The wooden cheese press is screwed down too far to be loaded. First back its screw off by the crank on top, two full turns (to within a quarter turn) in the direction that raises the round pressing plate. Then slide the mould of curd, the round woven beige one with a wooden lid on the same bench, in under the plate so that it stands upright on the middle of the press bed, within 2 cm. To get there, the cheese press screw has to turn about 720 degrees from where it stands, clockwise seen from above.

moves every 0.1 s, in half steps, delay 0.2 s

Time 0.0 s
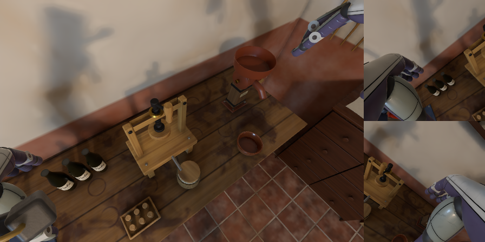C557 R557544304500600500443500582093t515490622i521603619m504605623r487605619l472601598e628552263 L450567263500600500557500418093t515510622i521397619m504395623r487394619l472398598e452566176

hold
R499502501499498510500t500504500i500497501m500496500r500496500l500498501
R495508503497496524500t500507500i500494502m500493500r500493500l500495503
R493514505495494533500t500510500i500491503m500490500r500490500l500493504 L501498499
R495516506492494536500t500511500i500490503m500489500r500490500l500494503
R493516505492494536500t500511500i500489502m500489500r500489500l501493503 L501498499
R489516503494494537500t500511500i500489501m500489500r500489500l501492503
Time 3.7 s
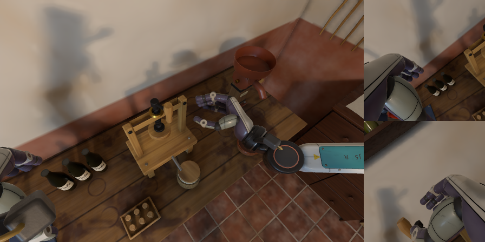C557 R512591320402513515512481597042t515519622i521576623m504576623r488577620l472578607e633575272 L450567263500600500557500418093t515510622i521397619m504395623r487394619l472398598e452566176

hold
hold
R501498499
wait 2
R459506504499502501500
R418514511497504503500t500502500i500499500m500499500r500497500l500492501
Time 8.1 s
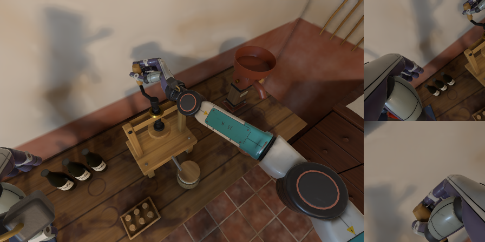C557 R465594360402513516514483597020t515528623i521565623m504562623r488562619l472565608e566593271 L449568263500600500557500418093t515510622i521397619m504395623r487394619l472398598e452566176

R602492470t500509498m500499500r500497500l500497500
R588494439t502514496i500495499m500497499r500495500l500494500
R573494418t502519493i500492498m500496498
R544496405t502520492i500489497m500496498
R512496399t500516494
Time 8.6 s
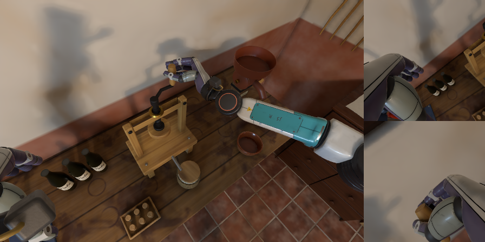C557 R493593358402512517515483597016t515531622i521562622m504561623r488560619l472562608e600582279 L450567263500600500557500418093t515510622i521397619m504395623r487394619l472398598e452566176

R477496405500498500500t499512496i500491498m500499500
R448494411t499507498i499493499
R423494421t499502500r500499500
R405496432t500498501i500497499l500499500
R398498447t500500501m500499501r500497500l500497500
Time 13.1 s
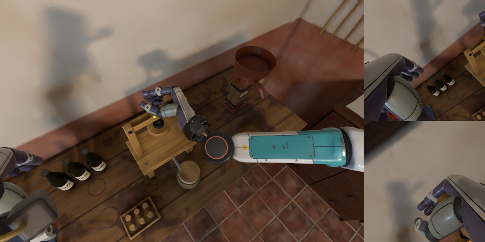C557 R478588325402512516514483598013t515533622i521561623m504562623r487563619l473564608e595566274 L450567263500600500557500418093t515510622i521397619m504395623r487394619l472398598e452566176

Rt500497502i500506501m500501500
Rt499480504i500526500m500515501r500506501l499502500
Rt499455500i500550491m500540497r499526501l497515499
Rt500440487i500558479m500555488r499549493l495537491
Rt500452483i500541479m500553480r500554485l495548478
Rt499471483r501544480l498541474
Rt500488490i500508491l500525478
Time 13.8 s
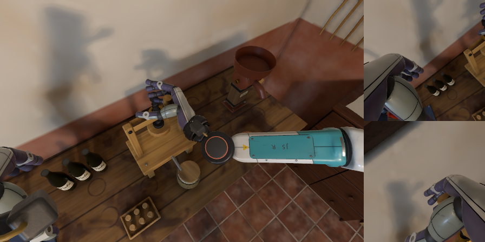C557 R478588325402512516514483598093t514493624i521608617m504598621r487588620l470580607e595566274 L450567263500600500557500418093t515510622i521397619m504395623r487394619l472398598e452566176

Rt501495494m500505495r500511492l501511488
Rr500504496l501505494
R503498497t500500499i500498502m500498502r500498502l502498502
R531496493t500504503i500495505m500495505r500494505l502496505
R564494488t500505503r500495505l501497504
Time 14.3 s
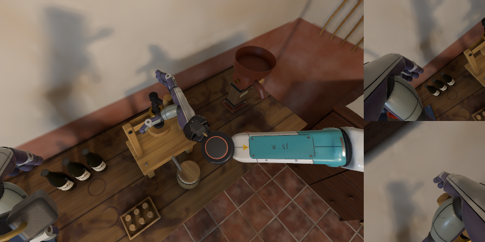C557 R478588325402512516514483598093t515463605i521630599m504631603r487632600l468623578e595566274 L450567263500600500557500418093t515510622i521397619m504395623r487394619l472398598e452566176

R587502483500504500500t500505504i500496504m500496504r500496503l501498502
R592522480499506499500t500505504i500496502m500498501
R577550477497506497500t500501500i500498501m500499501l500501499
R559574475496506496500t500501500l500499501
R548590476497506495500i500501500l500499501
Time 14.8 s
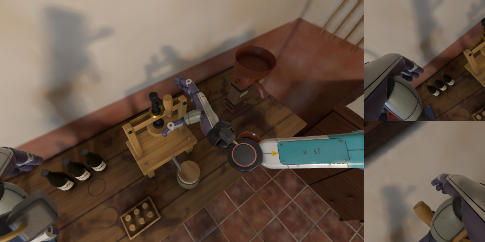C557 R494590321403513518516483597093t515469609i521624605m504626609r487626605l470619583e611565273 L450567263500600500557500418093t515510622i521397619m504395623r487394619l472398598e452566176

R541594478498506496500l500500501
R536594478497506497500
R534594477497506497500
R535594475497506497500
R537594477497506497500
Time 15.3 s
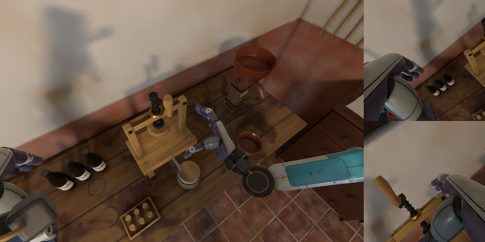C557 R508613315404517524521485597093t515470609i521624605m504626609r487625605l470619583e619576276 L450567263500600500557500418093t515510622i521397619m504395623r487394619l472398598e452566176

R537594479497506497500
R536594478497506497500
R535594475498506496500e504562504
R535594475498506496500e509566502
R536594478497506497500
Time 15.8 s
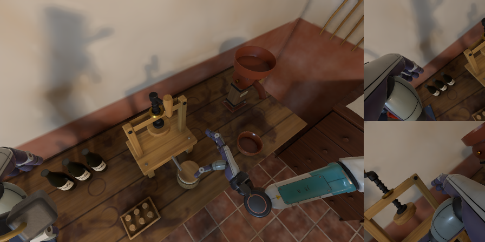C557 R517639309406520529527487595093t515470609i521624605m504626609r487625605l470619583e620589278 L450567263500600500557500418093t515510622i521397619m504395623r487394619l472398598e452566176

R536594478497506497500e505566497
R536594478497506497500e505566494
R538594478496506496500e499564492
R536592478497506497500e503568487
R533588478498506496500e503568484
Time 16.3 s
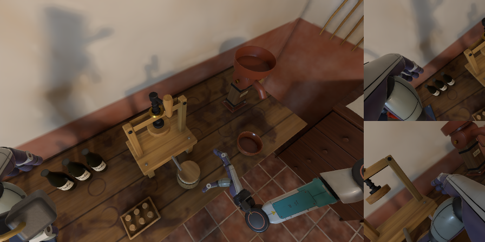C557 R527666303409524534532489594093t515470609i521624605m504626609r487625605l470619583e621608278 L450567263500600500557500418093t515510622i521397619m504395623r487394619l472398598e452566176

R529574480498506496500e497550489
R522558485497504497500
R512534492
hold
hold
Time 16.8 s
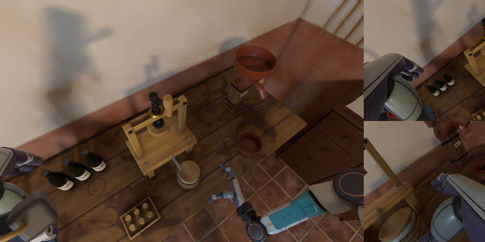C557 R535687298412527538536490593093t515470609i521624605m504626609r487625605l470619583e620622275 L450568263500600500557500418093t515510622i521397619m504395623r487394619l472398598e452566176

hold
R468512512t500502503i500496503m500496503r500498502l501497503
R436526524t500505505i500494504m500495504r500496503l502496505
R421532529i500494504m500495504r500496503
R421530532t500504503i500499500m501500500r500496504l501497503
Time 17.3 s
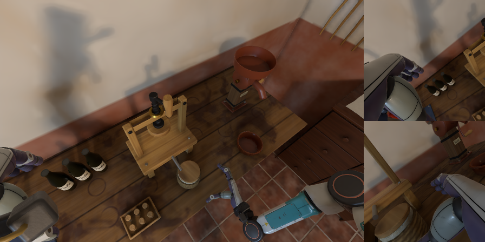C557 R531691300412527538536490593093t515471611i521622607m504624611r488624606l470618585e618624275 L450567263500600500557500418093t515510622i521397619m504395623r487394619l472398598e452566176

R434526527t501508504i500497501m500498500r500497503
R449522521t500498499i500501500m500498501r500501500
R461518516t499500500i500498502m500497502r500499501
R470512513t500508504i500498501m500498501r500499501
R483504507t501527509i499489504m500493502
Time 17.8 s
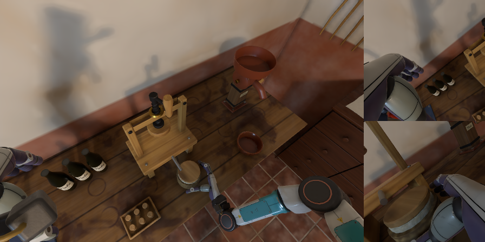C557 R515698307411527538536490593093t515478616i521617609m504620613r488620610l471614589e601631273 L450567263500600500557500418093t515510622i521397619m504395623r487394619l472398598e452566176

R496500502t500498499i500500501m500500501
Rt500502501i500498502m500499501r500496502l500497503
Rt500510503i500493504m500498501r500495503l500496504
Rt502531506i500485505m500492502
Rt503537504i500482505m500490502
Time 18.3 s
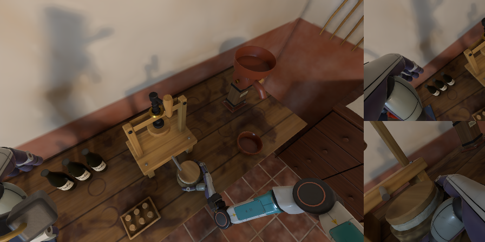C557 R511700308412528538537490593093t515485620i521615611m504617615r488617612l471612590e597633272 L450567263500600500557500418093t515510622i521397619m504395623r487394619l472398598e452566176

Rt503535502i500479506m500491503
Rt502535500i500476507m500491503r500497502l500497502
Ri500475508
Rt501533500i500474508
Rl500499501
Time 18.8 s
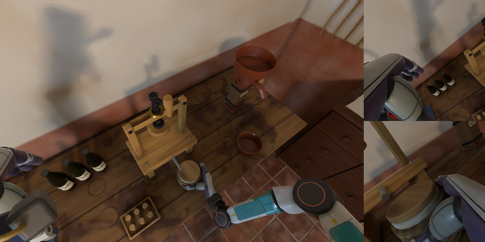C557 R511700309412528538537490593093t516495622i521615611m504610617r488613615l472608594e597633272 L450567263500600500557500418093t515510622i521397619m504395623r487394619l472398598e452566176

hold
R503498500
R520494504
R540486512t502536500i500477506m500494501e529480510
R559470521
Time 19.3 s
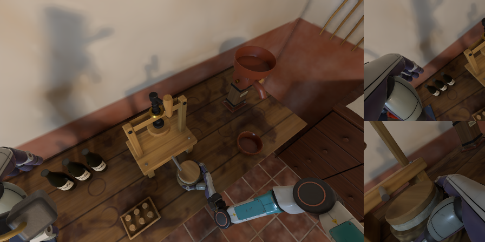C557 R511700309412528537536491593093t515493622i521613613m504609618r488611616l472607595e597633272 L450568263500600500557500418093t515510622i521397619m504395623r487394619l472398598e452566176

R562450523501502501500
R545420516501506501500t507539499i500476507m501491503r500497501l500498501
R522394506503510500500
R503382500501514499500t511539499m501490503r500493503l500498501
R493388496500516500500t510540499r499495502e511444512
